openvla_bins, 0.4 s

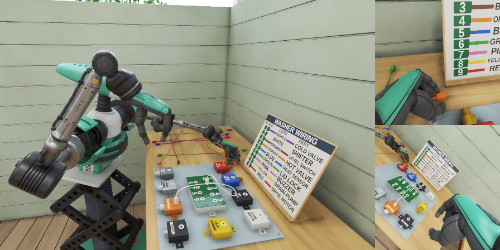R -86 35 573, -1 95 32, 92 -12 38, 16, tips 15 25 124, 15 68 126, 7 43 74, -10 40 66, -21 39 60. L 262 209 1205, 20 95 -24, -94 11 -33, 13, tips 16 -27 124, 15 -67 125, 7 -44 75, -10 -40 66, -21 -39 59. Base. Camera 594, 0 -95 -32

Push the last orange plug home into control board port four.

128 128 128 128 128 128 42 128 128 128 128 128 128 128 128 128 128 128 128 128 128 128 128 128 127 128 135 131 13 128 126 128 128 130 128 128 128 128 128 128 128 128 128 128 128 128 128
